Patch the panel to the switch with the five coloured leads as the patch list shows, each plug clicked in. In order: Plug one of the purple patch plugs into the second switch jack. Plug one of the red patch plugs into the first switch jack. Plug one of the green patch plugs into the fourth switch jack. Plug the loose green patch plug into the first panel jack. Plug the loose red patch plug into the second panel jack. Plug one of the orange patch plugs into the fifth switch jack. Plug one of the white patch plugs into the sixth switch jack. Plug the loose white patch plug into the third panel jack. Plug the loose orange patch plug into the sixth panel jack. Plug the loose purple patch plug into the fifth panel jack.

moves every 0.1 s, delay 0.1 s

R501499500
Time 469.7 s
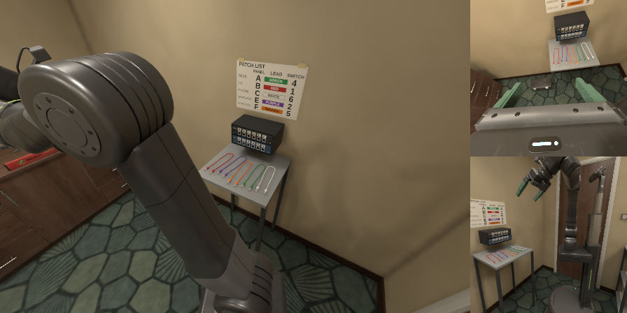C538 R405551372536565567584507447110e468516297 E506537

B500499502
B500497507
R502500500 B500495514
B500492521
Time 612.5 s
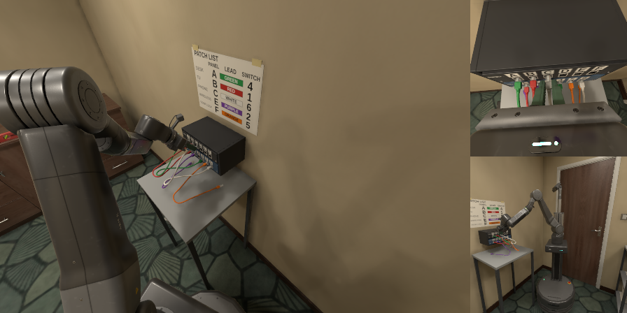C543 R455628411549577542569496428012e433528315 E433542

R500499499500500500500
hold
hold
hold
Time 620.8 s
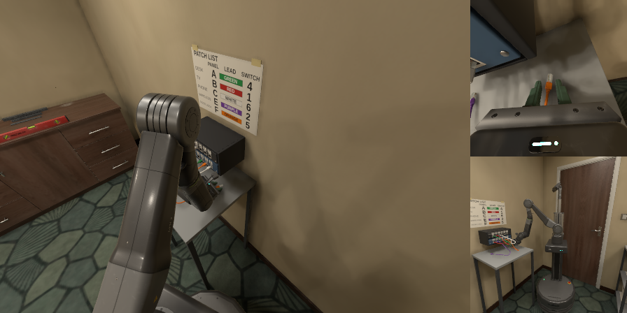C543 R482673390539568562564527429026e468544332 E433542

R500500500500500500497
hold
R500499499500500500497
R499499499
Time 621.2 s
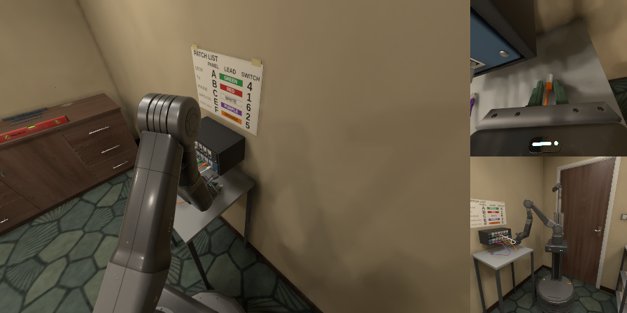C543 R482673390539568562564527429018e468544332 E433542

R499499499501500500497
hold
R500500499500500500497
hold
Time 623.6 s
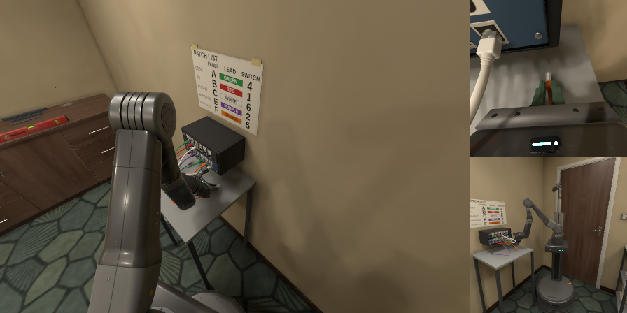C543 R477671386552571548567500426012e453542332 E433542

R484456482
R491450488500499500500
R497446495
R499449503501501498500
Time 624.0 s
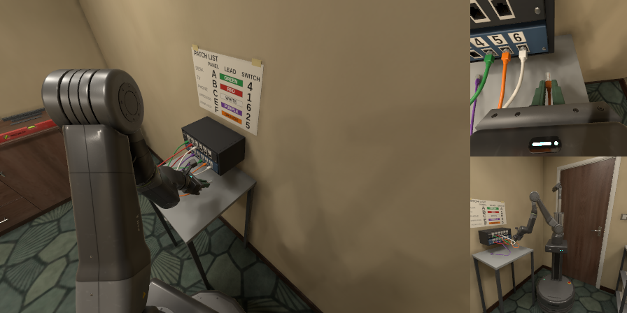C543 R470652379551571549569500427012e447527316 E433542

R496456510502502497500
R492466519503504496500
R491476524505506495500
R494486522504505495500
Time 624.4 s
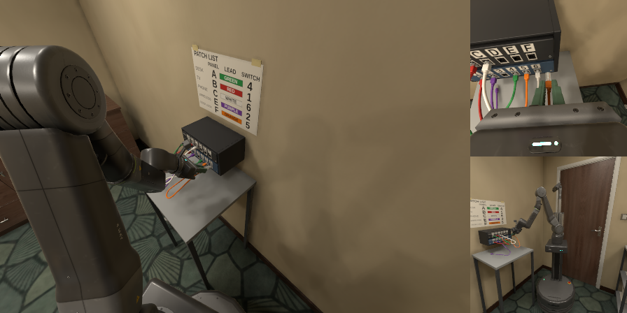C543 R469632384555568549566500425012e442519303 E433542

R499492517503503497500
R502495510
R502498504
R503499502
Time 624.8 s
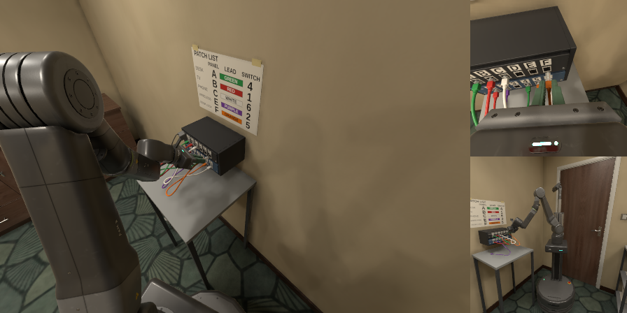C543 R468628391561563549562500422012e439521306 E433542

R503500502
R503500502
R503499502
R502499502
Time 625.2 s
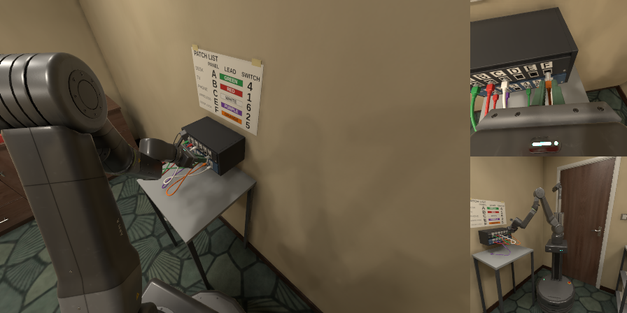C543 R469629393560563549562500422012e440521307 E433542

R500501501
hold
R499502502
R498502502
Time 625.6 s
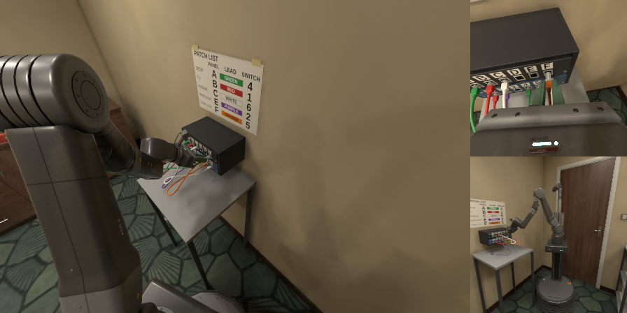C543 R470629394561563548562500422012e440522308 E433542

hold
R498502501498496502500
R499501501496493505500
R500500500495492506500
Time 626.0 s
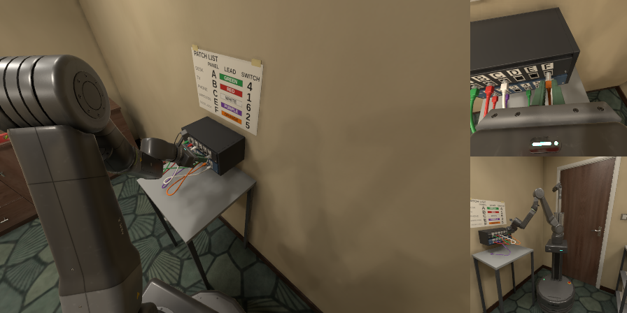C543 R469629394560564548563500422012e440522309 E433542

R500499500496492505500
R501498500497495503500
R501498501
hold
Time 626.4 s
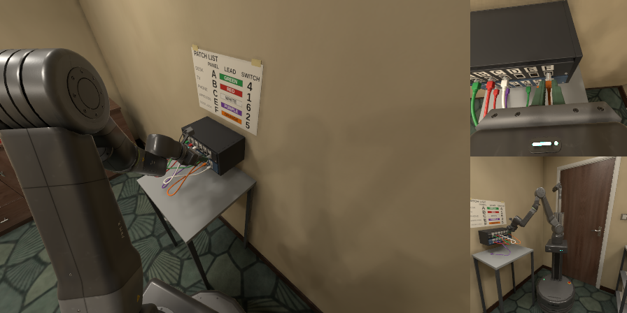C543 R470629394551570549570500428012e442520305 E433542

hold
hold
R501499501
R503499504
R505500505
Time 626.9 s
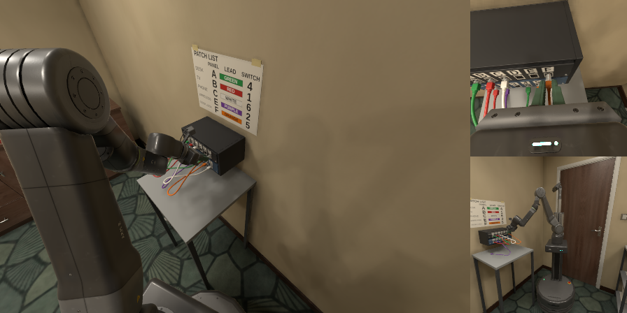C543 R471628394551571549570500428012e443520305 E433542

R505499505
R505500506
R504500505
R504500505
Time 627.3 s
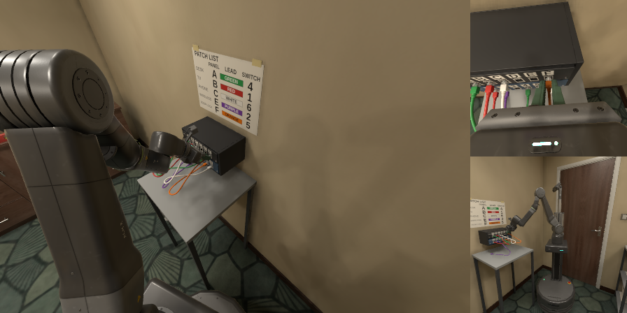C543 R473628396550571549570500429012e444520306 E433542

R503500505
R501501504
R499501502
R498501500
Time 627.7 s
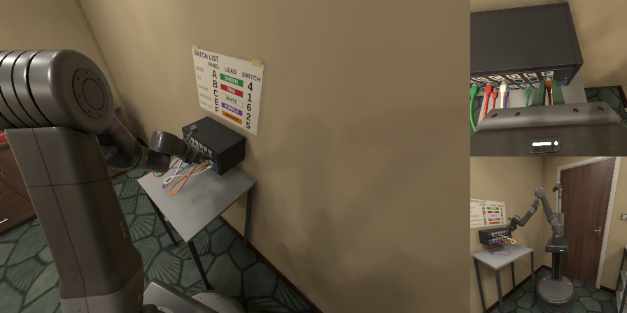C543 R473628396550571549570499429012e444520306 E433542

R497501498
R497501498
hold
hold
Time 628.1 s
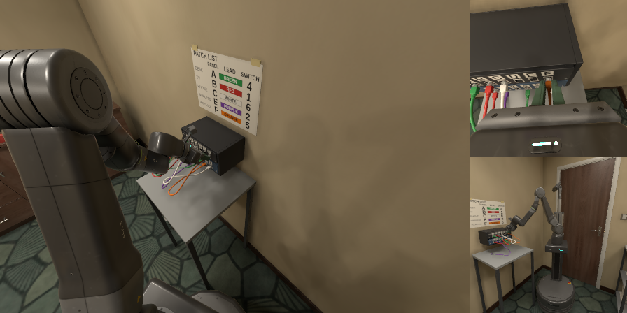C543 R472628395551571549570499429012e443520305 E433542

R499499499500500500500
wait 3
R499499499
hold
hold
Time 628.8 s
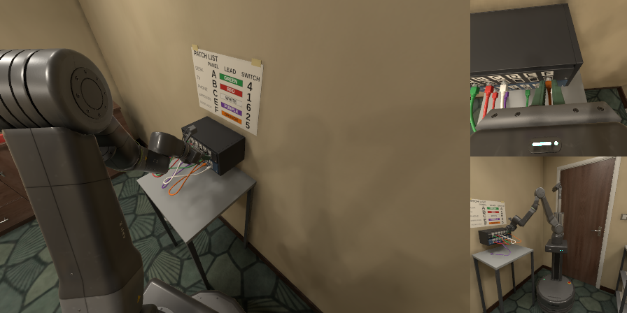C543 R472628395551571549570499429012e443520305 E433542

hold
R500499499
hold
hold
hold
R499499499500500500510
R499499499500500500509
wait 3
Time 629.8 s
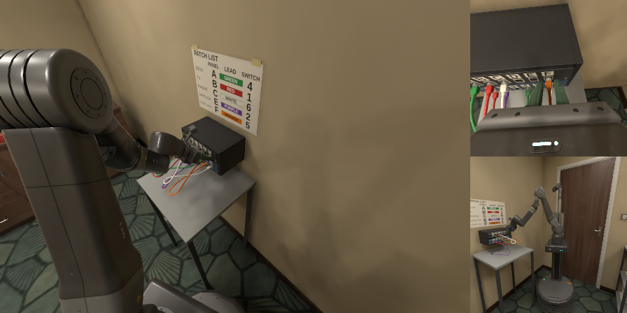C543 R472628395551571549570499429021e443520305 E433542

R497498497
R494495494501500501503
R490489491
R486484489500500500507
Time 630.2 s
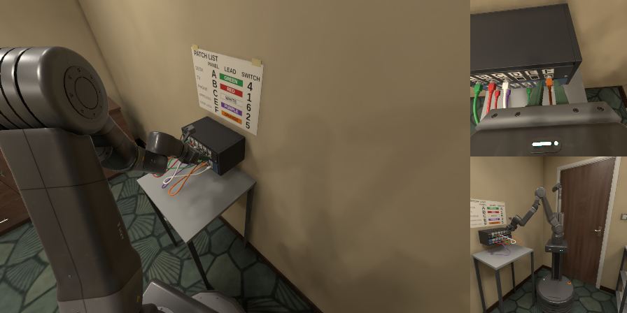C543 R470627394550571550570500429022e443519303 E433542

R480483492499500499500
R474485498498500498500
R468491509498501498500
R465497519497501498500
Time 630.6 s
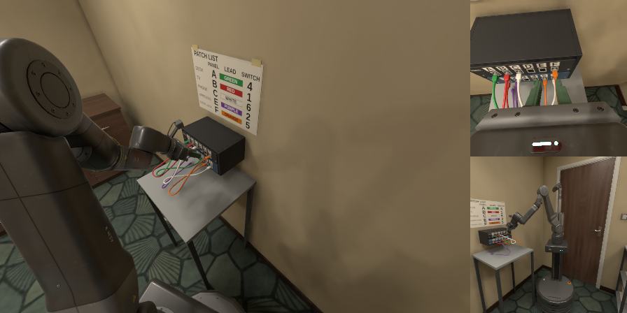C543 R461620392552571548570498429028e438516298 E433542

R464501527497500497500
R464501531497500497500
R464501533497501498500
R464502534496500498500
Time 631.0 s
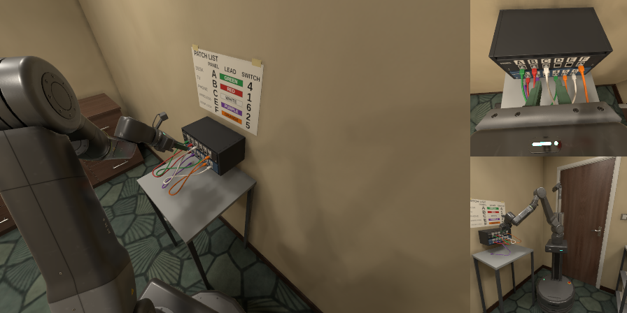C543 R445620405555571544569491428028e429523307 E433542

R467505532496500498500
R470509529497500498500
R478518523497500499500
R487528516496500499500
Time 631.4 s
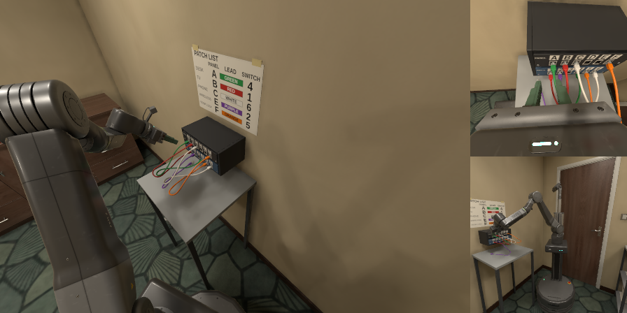C543 R431624419557572540568485429028e420534319 E433542

R495538511495500499500
R499545507495499499500
R501548507496499499500
R502547507496500499500
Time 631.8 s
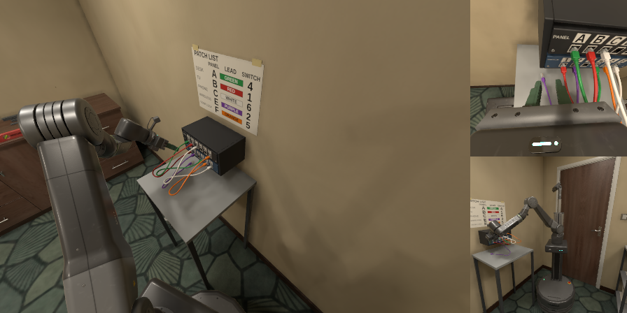C543 R429642424558574534568479430028e415546329 E433542

R503543508496500500500
R504538508496499500500
R504527506497499500500
R503516504498499500500
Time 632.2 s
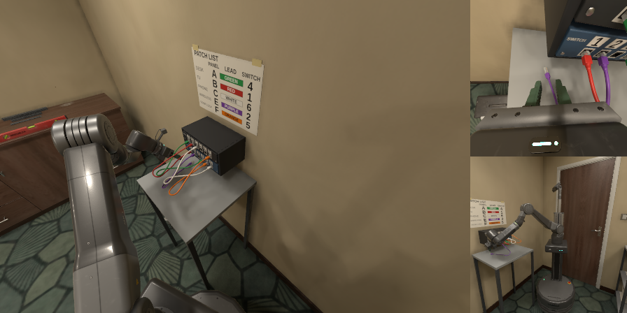C543 R430661428559575530569473432028e413560339 E433542

R501507501
R500502499500500500500
hold
hold
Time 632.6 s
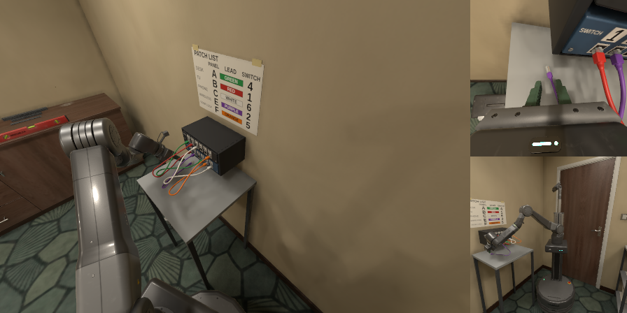C543 R431664429559576529569473433028e412564341 E433542

R501498499
hold
hold
R502498498
hold
